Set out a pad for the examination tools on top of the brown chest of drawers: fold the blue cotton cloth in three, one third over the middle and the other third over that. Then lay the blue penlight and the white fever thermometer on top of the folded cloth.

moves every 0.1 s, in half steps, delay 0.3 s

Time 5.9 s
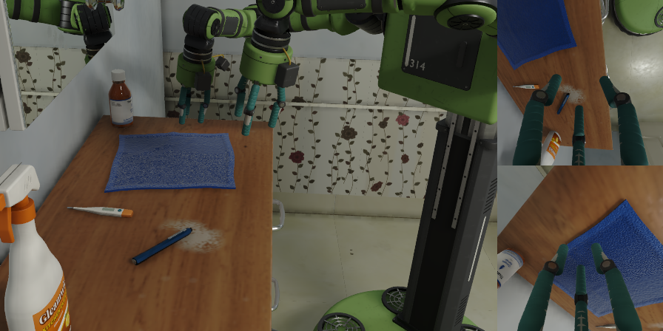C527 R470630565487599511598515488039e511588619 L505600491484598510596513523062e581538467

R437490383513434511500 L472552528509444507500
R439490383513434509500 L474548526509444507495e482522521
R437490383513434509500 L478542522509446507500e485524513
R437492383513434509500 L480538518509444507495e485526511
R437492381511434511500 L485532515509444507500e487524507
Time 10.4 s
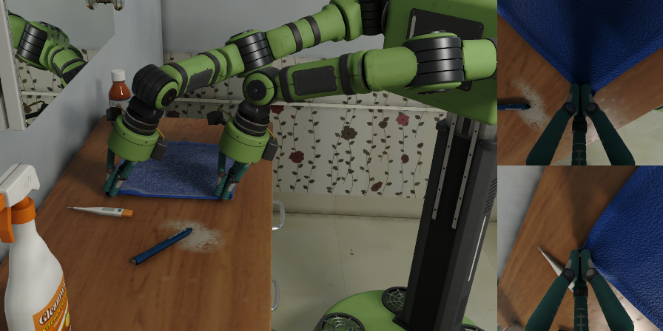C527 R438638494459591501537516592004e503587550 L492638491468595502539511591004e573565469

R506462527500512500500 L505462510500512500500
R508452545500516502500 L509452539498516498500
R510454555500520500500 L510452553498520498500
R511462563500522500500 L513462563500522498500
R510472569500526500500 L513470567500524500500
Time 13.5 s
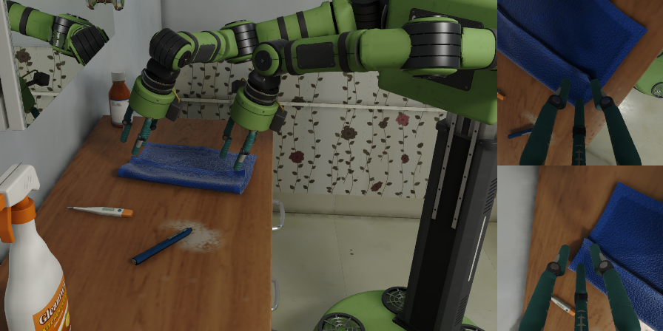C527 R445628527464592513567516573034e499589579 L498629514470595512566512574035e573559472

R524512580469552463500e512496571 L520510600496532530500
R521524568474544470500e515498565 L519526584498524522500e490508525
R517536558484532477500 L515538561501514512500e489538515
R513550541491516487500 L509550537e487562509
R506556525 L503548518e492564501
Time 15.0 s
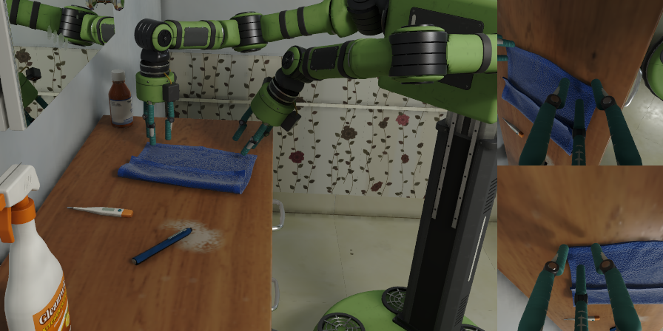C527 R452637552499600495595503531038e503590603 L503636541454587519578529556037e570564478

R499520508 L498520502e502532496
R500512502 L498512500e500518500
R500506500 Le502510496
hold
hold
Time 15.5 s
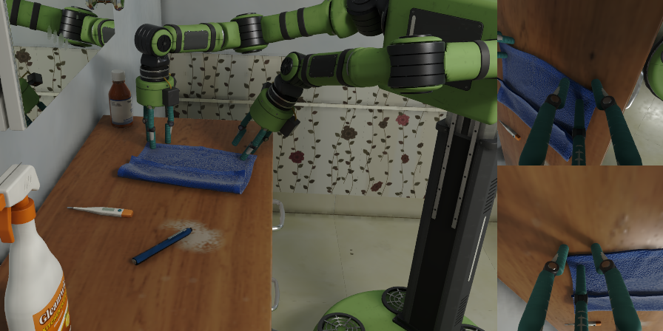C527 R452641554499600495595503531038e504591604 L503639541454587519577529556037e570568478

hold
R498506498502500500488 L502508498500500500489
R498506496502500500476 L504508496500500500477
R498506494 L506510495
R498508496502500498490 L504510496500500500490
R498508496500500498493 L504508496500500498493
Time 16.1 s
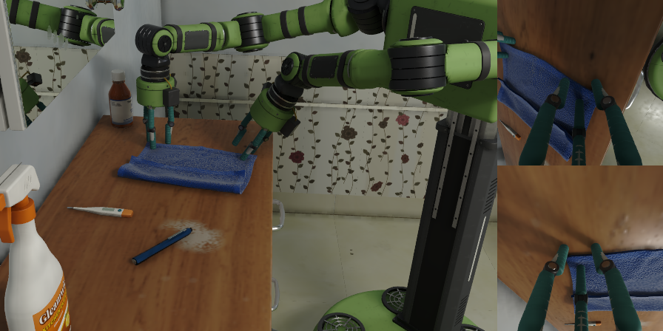C527 R452641554498600494595503531038e504590604 L503639541453586519577529556036e570569478

R496508494500500498492 L506508498500500498495
R496508494500500500492
hold
hold
L502506498498500498490
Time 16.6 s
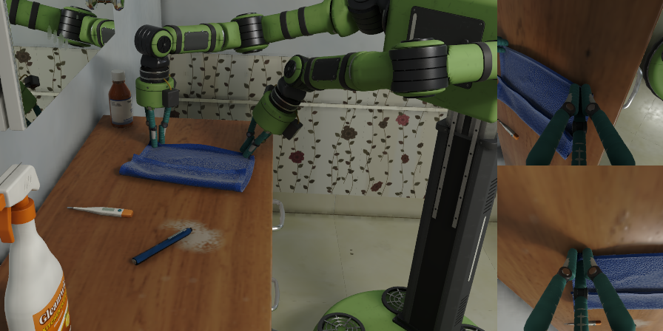C527 R451641552499600494595503531008e504591602 L504640540453586519577530556005e571569476

hold
hold
L500506500500500498500
hold
hold
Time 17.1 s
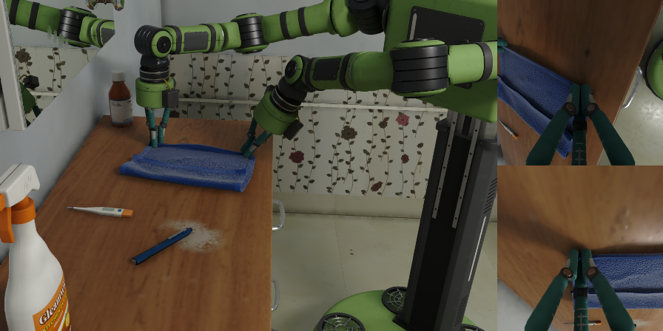C527 R451641552499600494595503531007e504591602 L504640540453586519577530556004e571569476

R497482490 L497486484
R494460479 L495464467
R489442463 L490448449
R488442453 L489444443
R489448441 L489452439
R487460437 L485460435
R483472432 L484472430
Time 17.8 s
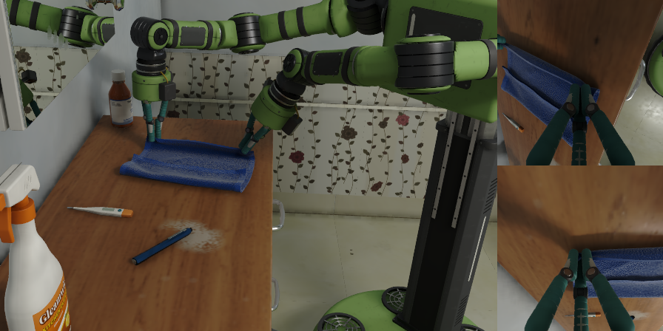C527 R450634548499600494595503531007e502590599 L503634535453586519577529556004e572566473

R482484430 L484482426
R484496428 L484496426
R486508429 L484510426
R485522433 L486524431
R485532435 L485532433
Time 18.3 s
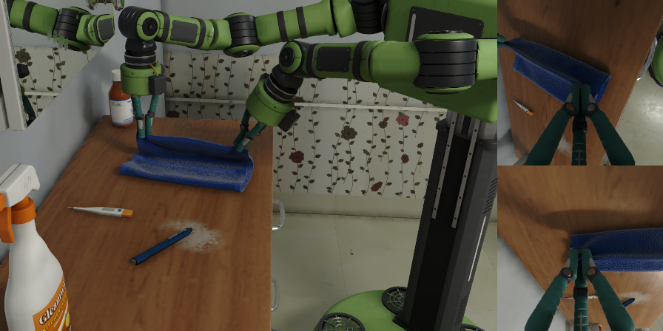C527 R447627534499600495595503531007e498587584 L500627520453586519577529556004e576562463

R485540443 L487540439
R488542449 L488542447
R492530469 L495532467
R497516486 L497516486
hold
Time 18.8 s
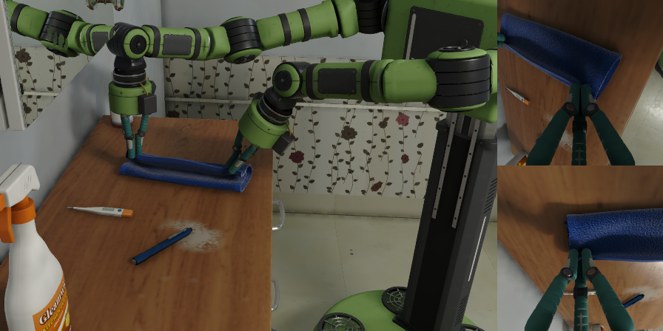C527 R444633520499600495595502531007e498585568 L497633505454586519578529556004e580567457

hold
hold
L500500498
hold
R500500500
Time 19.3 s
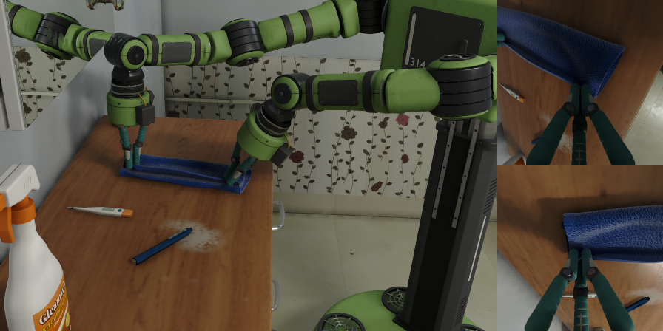C527 R444636517499600495595503531007e499585563 L496636502453586519577529556004e581570456

hold
hold
hold
hold
hold
hold
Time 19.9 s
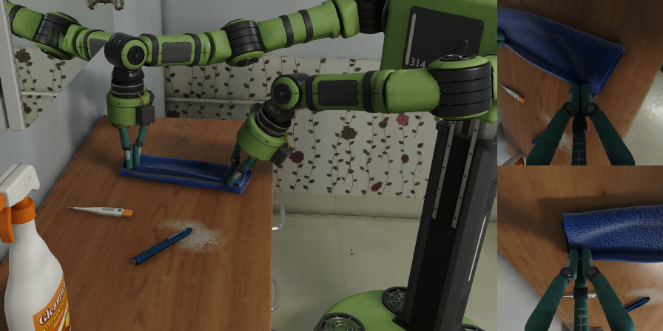C527 R444636517499600495595503531007e499585563 L496636502453586519577529556004e581570456

hold
hold
hold
hold
hold
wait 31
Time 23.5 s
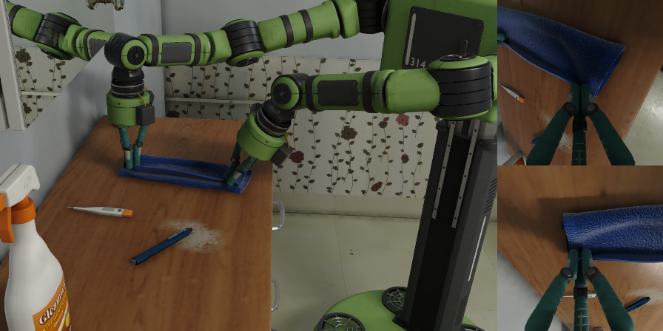C527 R444636517499600495595503531007e499585563 L496636502453586519577529556004e581570456

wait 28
R500500500500500500527 L500500500500500500531
hold
hold
hold
hold
hold
hold
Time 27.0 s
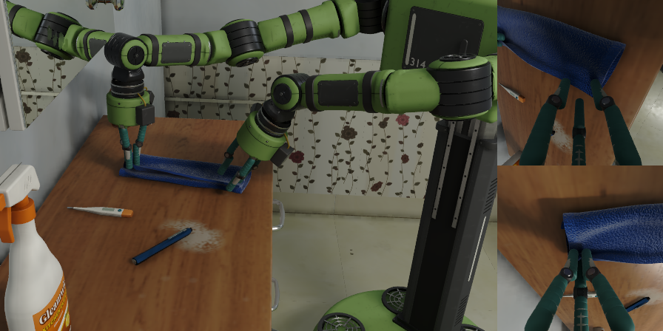C527 R444636517499600495595503531007e499585563 L496636502453586519577529556035e581570456

hold
R500498500 L500498500
R500476498 L500486500
R500448494 L500470500
R506430480500494502500 L504452498
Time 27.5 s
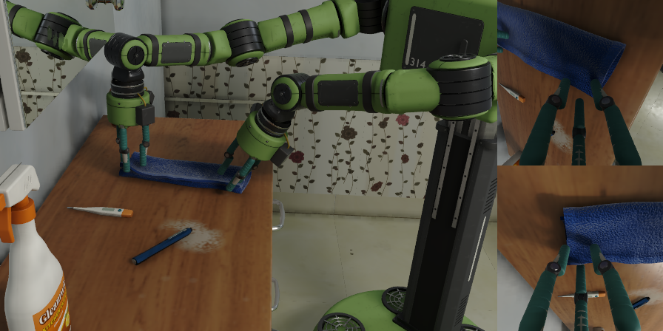C527 R444636517499600495595503531034e499585563 L496636502453586519577529556035e581570456

R513436465501486508505 L512440495
R518456445501468518500 L527438486498500498500
R522476432502450526509 L542444477498500494504
R525492418499438532500 L557456470497500492500
R530496406499434534503 L567466465497500490505
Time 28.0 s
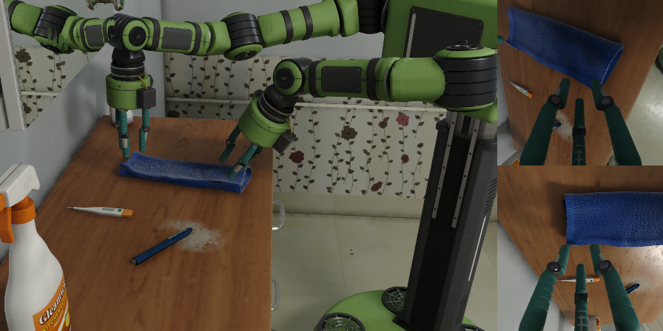C527 R445625513496600495593505536038e499581562 L497627501453586519577530556035e582566454

R532498398499434536500 L575472462495500490500
R533496394499434536504 L577472460495500488500
R532498396499434536500 L578474458495500488500
R534498396499434534503 L577474460497500488505
R532498398499434534500 L577476460497500490500e559472463
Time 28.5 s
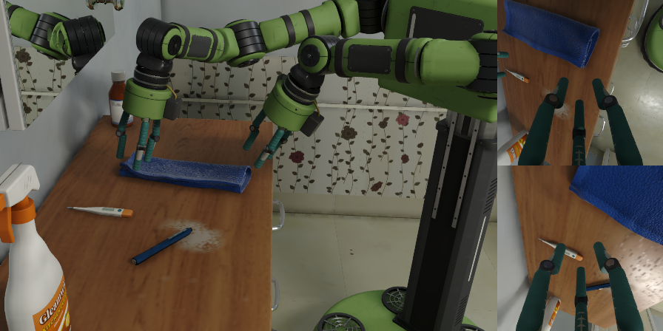C527 R450622496477597489567524570047e500584559 L509619495458589517579527555041e590557446

R534496396499434536503 L577474460497500490500e561468467
R532496400499434536500 L578474458495500490500e559474471
R532496406499434536504 L577474460495500488504e561476471
R526500422499434534500 L577476460497500488500
R521506438499436534500 L575476460497500490500
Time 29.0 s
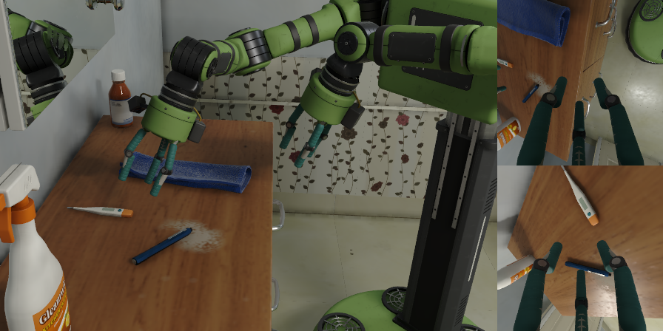C527 R458622471460587471511536593057e502587553 L528612485466593514581522555046e602551437

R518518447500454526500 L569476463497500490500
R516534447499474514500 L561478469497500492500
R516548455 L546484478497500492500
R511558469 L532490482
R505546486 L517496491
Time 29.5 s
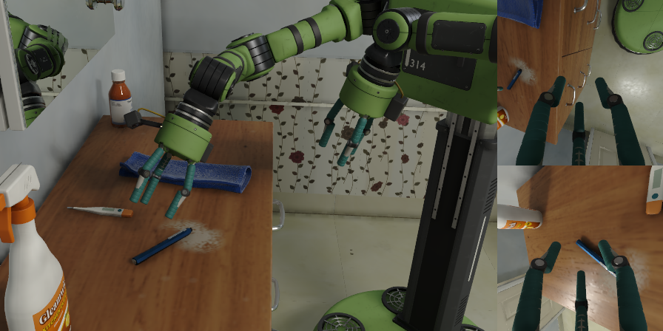C527 R464623455458577452461532586061e504589550 L545606477473596511582517554050e616547431

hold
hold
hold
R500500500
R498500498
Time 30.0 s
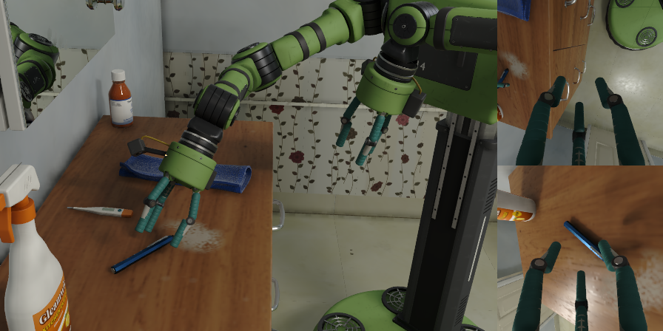C527 R466632449458577451459532585061e508593545 L550605474475596510583516554050e622546429

R479500484498500504500
R453498466493502507500
R434498452489502509500
R432500450489502509500
R453500464 L500500498
R475498482496502504500
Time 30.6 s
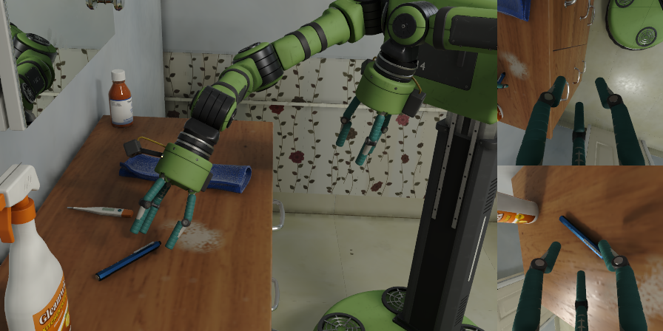C527 R462632447457575450459533585061e509592542 L550605474476596510583515554050e622546429

hold
hold
hold
R502514502500500500497
R506524502500498500500
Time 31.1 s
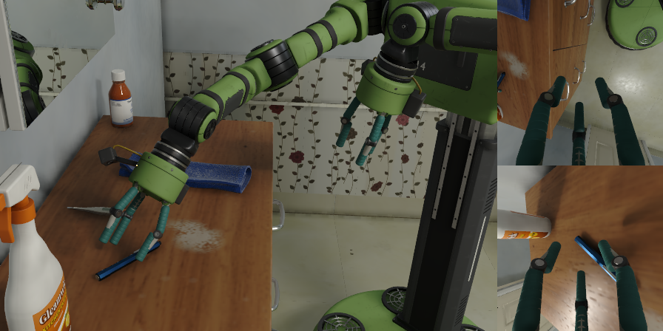C527 R453632440453571447459535584061e515587531 L550605474476596510583515554050e622546429

R506532504500498500497
R504528504500498500470
R504524506
R505518506500500500465
R507514509
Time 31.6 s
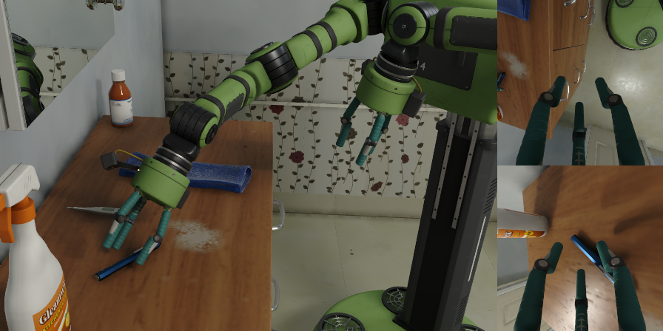C527 R454635441454571447458536584055e515589532 L550605474476596510583515554050e622546429

R505508506
hold
hold
R500508502502500500493
hold
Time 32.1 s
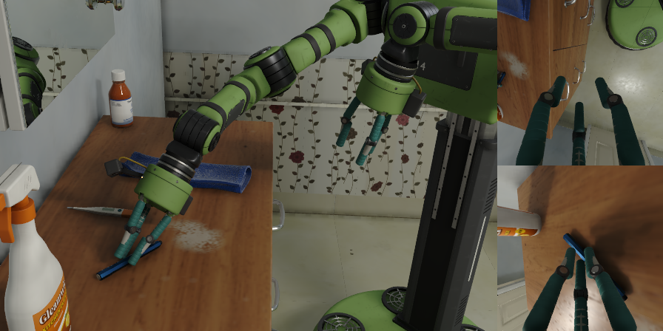C527 R455638442453570446458536583016e514592534 L550605474476596510583515554050e622546429

hold
R500480504
R501452508
R500426524500504500500
R504422546500510500500e457484561
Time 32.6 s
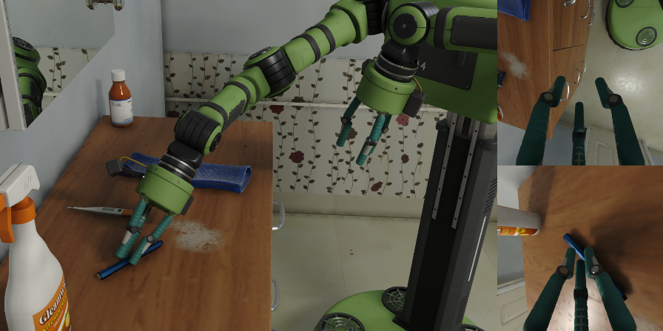C527 R455638442453570446458535583015e514592534 L550605474476596510583516554050e622546429

R504444579500530500500e458496575
R506470603500548498500
R506492621500558498500
R507498631500560500500
R507500637500560500500
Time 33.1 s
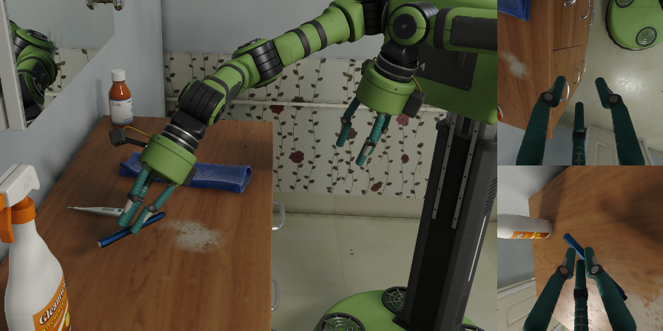C527 R456626449450570450463535586015e507590544 L550605474476596510583515554050e622546429

R509500641500560500500
R509502641500560498500
R511502641502560498500
R509502639502562498500
R509504633502562500500
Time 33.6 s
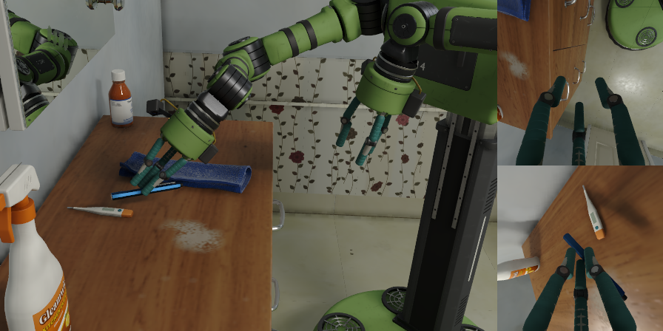C527 R457624478433570475503536593015e502594561 L550605474476596510583515554050e622546429

R509510611500554500500
R507520585500542500500
R505538559500526498500
R503552540
R502554524
